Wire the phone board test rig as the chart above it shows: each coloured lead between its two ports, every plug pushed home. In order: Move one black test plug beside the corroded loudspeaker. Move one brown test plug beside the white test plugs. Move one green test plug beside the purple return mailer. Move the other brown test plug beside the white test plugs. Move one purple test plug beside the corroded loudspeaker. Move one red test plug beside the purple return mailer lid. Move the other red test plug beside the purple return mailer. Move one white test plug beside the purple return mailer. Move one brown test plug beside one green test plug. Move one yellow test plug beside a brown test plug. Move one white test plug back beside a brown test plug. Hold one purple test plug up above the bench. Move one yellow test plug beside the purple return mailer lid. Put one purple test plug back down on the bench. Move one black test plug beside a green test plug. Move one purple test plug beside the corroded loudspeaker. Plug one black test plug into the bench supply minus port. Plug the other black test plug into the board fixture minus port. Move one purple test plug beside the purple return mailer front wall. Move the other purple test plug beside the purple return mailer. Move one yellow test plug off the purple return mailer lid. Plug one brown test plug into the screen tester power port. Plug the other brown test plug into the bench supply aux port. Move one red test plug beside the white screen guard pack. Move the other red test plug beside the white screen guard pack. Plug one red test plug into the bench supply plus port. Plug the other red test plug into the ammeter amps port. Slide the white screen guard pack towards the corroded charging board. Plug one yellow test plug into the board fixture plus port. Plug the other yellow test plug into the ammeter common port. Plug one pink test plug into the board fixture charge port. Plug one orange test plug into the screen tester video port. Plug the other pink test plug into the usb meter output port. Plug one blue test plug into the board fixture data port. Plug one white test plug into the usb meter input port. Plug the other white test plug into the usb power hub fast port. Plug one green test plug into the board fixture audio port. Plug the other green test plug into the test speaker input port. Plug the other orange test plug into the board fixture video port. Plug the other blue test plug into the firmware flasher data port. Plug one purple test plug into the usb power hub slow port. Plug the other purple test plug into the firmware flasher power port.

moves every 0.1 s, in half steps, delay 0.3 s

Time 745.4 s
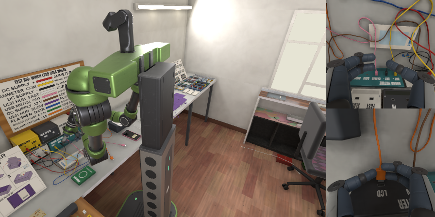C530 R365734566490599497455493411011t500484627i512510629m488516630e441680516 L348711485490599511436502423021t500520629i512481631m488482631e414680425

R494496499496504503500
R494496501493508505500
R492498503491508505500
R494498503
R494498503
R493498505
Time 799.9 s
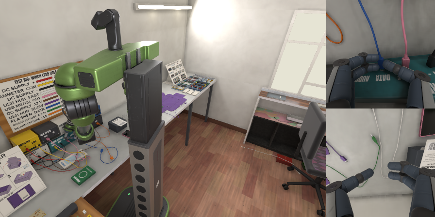C530 R439702603500600500444500417028t500477629i512522630m488522630e453686515 L329733520498599510425505434006t500513628i512489631m488491632e389670454

hold
L496496503
L498496500
L500496500
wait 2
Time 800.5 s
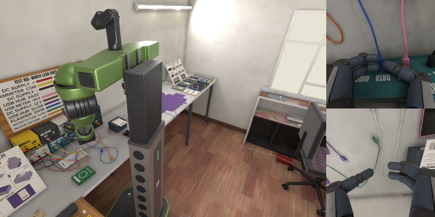C530 R439702603500600500444500417028t500477629i512522630m488522630e453686515 L329733520498599510425505434006t500513628i512489630m488491632e389670454

hold
L496498501
hold
L494498503
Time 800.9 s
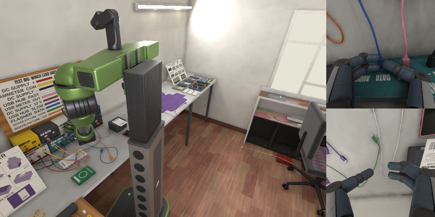C530 R439702603500600500444500417028t500477629i512522630m488522630e453686515 L329733520498599510425505434006t500513628i512489630m488491632e389670453

hold
hold
hold
hold
hold
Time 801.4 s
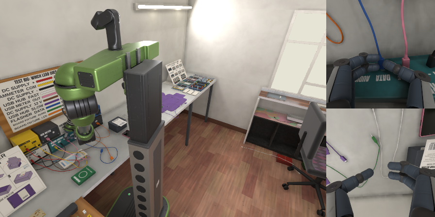C530 R439702603500600500444500417028t500477629i512522630m488522630e453686515 L329733520498599510425505434006t500513628i512489630m488491632e389670453

hold
L494496501504500497500
L494494501509500491500
L492494503516500482500
L492494503521498477500
L492494503519498480500
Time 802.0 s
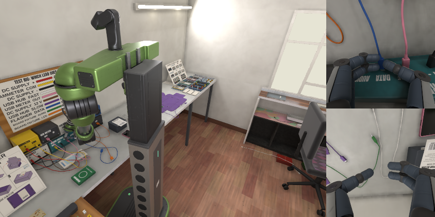C530 R439702603500600500444500417028t500477629i512522630m488522630e453686515 L329733520499599511425507434006t500513628i512489630m488491632e389670453

L492494503
L489496505
L489496505500502498500
L489498507486502512500
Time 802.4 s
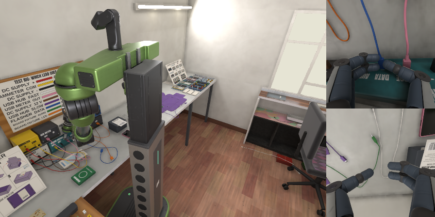C530 R439702603500600500444500417028t500477629i512522630m488522630e453686515 L330732521508598520427520435006t500513628i512489631m488492631e387671451

L489498507472502527500
L489498509474500527500
L489496507
L489496507493500507500
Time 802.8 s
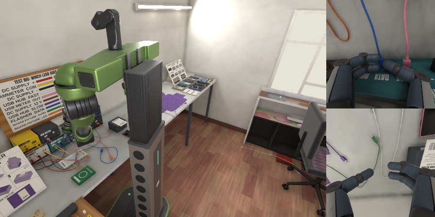C530 R439702603500600500444500417028t500477629i512522630m488522630e453686515 L329733521506598518426516434006t500513628i512489631m488491631e387671451

hold
L485494506505500495500
L483494510511500489500
L478494511511500489500
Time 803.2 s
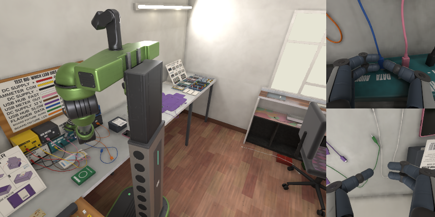C530 R440702603500600500444500417028t500477629i512522630m488522630e453686515 L329733521496600508426503433006t500513628i512489631m488491631e389669454

L476494511
hold
hold
hold
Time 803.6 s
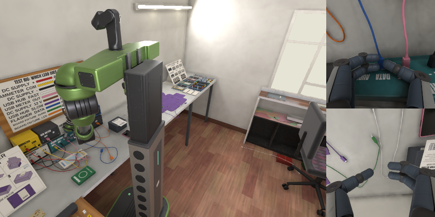C530 R440702603500600500444500417028t500477629i512522630m488522630e453686515 L329733521501599512426508433006t500513628i512488631m488491631e388669454

R496500499
L481494510
hold
hold
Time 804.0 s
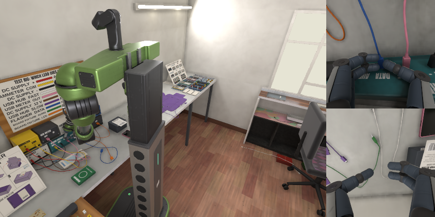C530 R440702603499600500444500417028t500477629i512522630m488522630e453686515 L329732521500599513427509433006t500513628i512488631m488491631e388669454

L481498510
L481496510
hold
L487496506
L492496503
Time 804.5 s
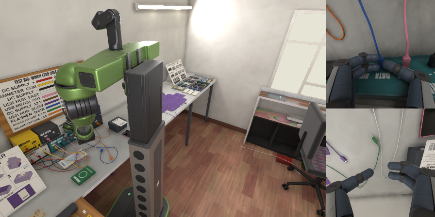C530 R440702603499600500444500417028t500477629i512522630m488522630e453686515 L329733521500599513427509432006t500513628i512488631m488491631e388669454

L492498501
hold
hold
hold
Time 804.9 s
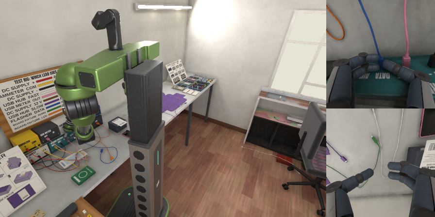C530 R440702603500600500444500417028t500477629i512522630m488522630e453686515 L329733521500599514427509432006t500513628i512489631m488491631e388670454

hold
hold
hold
L496498501500502498500t500495497i500506497m500507496
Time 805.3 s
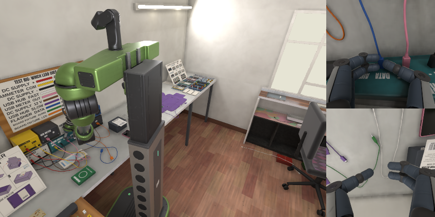C530 R439702603500600500444500417028t500477629i512522630m488522630e453686515 L329733521500599513427509432006t500513628i512489631m488491631e388670453

L498500500500500500500t500499499i500501498m500501498
Lt500504501i500495500m500494499
Lt500505501i500493500m500491499
L500500498500494498500t500506502m500491500
L501500496501488496500t500505501i500495500m500495500
L501502494501482496500t500504501i500498500
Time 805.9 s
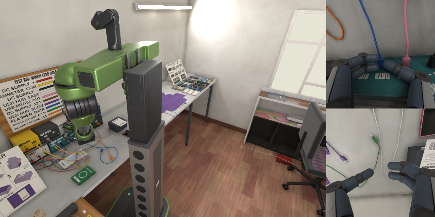C530 R439702603500600500444500417028t500477629i512522630m488522630e453686515 L329733521499599513427508432009t500514628i512487630m488489630e389670453

L501502494501480496500t500503500
L503502494500484498500t500501500i500501500
Lt500499500
Lt500498500
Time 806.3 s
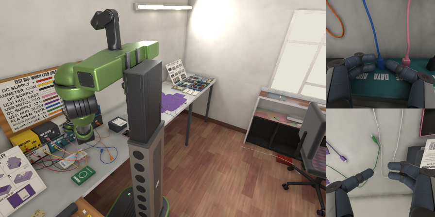C530 R439702603500600500444500417028t500477629i512522630m488522630e453686515 L328733521499599514432510427021t500520630i512482631m488482630e388670454

Lt500498500
hold
hold
hold
Lt500495500i500505500m500505500
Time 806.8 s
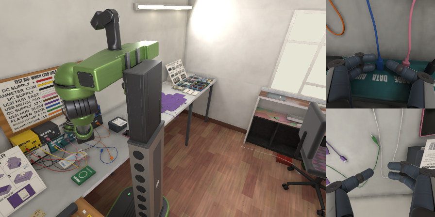C530 R439702603500600500444500417028t500477629i512522630m488522630e453686515 L329733521499599514437510423019t500519630i512483630m488482630e387669454

hold
Lt500495500i500505500
Lt500495500i500505500m500505500
Lt500495500i500501500m500505500
Lt500498498i500501499m500501499
Lt500494496i500505498m500504498
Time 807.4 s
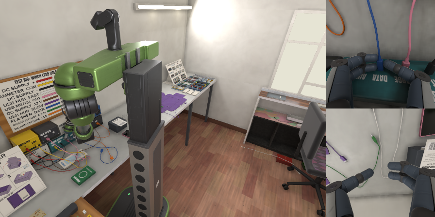C530 R439702603500600500444500417028t500477629i512522630m488522630e453686515 L329733521499599514437510423012t500515630i512486631m488486630e387669454

Lt500491494i500508496m500507496
hold
Lt500491495
hold
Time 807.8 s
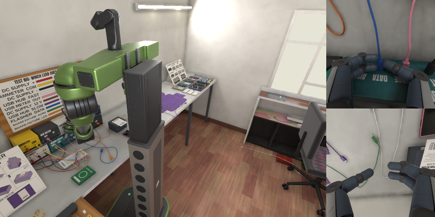C530 R439702603500600500444500417028t500477629i512522630m488522630e453686515 L329734521499599514437510423008t500512630i512487631m488487631e387669454

hold
L498498500
L494498503
L491496505
L489496507
L487494508
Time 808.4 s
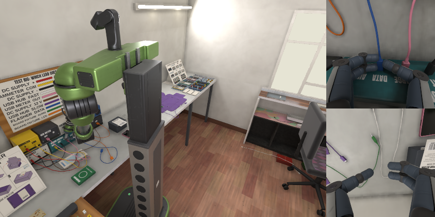C530 R439702603500600500444500417028t500477629i512522630m488522630e453686515 L329734521499599513437510423006t500512629i512488630m488488630e387669454

L485496510
hold
hold
L485494508
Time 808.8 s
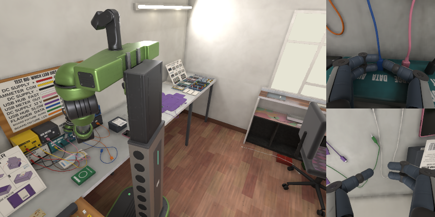C530 R440702603500600500444500417028t500477629i512522630m488522630e453686515 L328734521499599513437510423006t500511629i512488630m488488630e387668455

hold
hold
hold
hold
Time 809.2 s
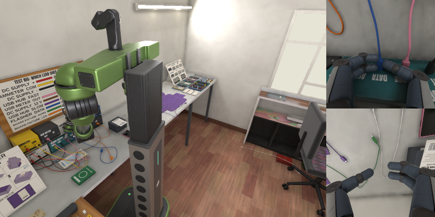C530 R440702603500600500444500417028t500477629i512522630m488522630e453686515 L328734521499599513436510423006t500511629i512488630m488488630e387668455

L487496510
hold
L487496508
L493496505
L498496500
L500498500
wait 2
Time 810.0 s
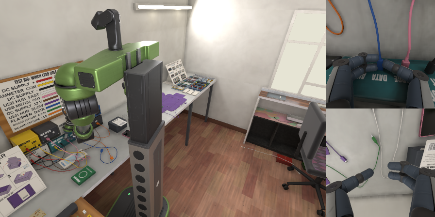C530 R440702603500600500444500417028t500477629i512522630m488522630e453686515 L328734521499599514436510423006t500511629i512489630m488488630e387668455

hold
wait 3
Lt500493496i500505498m500506498
Lt500499498i500500499m500501499
Lt500506500i500495500m500496500
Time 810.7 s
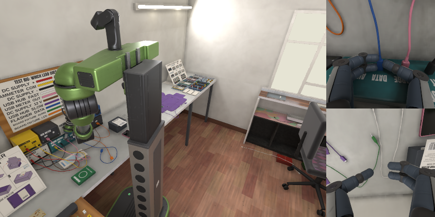C530 R439702603500600500444500417028t500477629i512522630m488522630e453686515 L328734521499599514437510423006t500511629i512489630m488488630e387669455

Lt500508500i500493500m500494500
Lt500508501i500493501m500494500
hold
Lt500501500i500498500
hold
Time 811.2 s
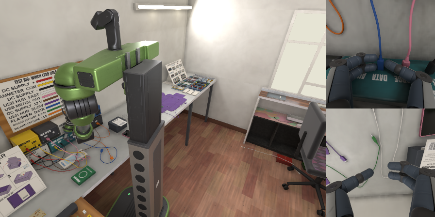C530 R439702603500600500444500417028t500477629i512522630m488522630e453686515 L328734521499599514437510423017t500517629i512484630m488484630e387669455

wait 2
L502498498
hold
L507494495
L511488489
L525476481
L540458471m500501500
